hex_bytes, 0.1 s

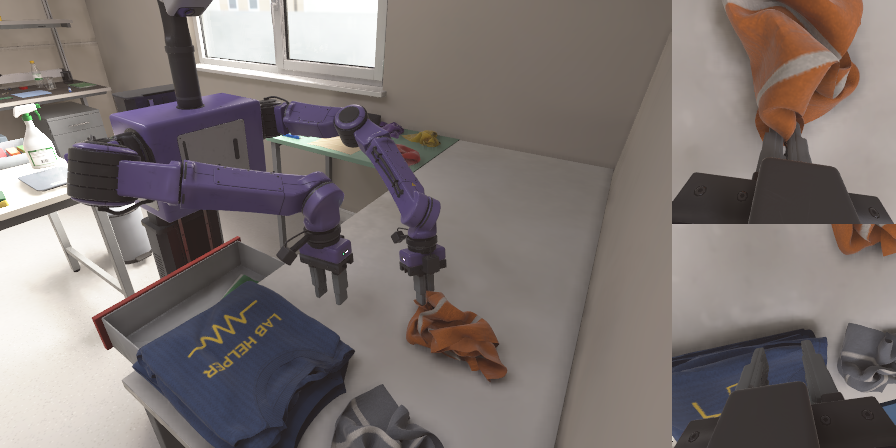R -8 504 585, 11 99 -8, 81 -14 -58, 40. L 211 595 676, 11 96 -26, -94 2 -33, 8. Base. Camera 1416, 0 50 86, 100 0 0

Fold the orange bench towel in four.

80080080080080080091C7578377977F47C58B5F36800800800
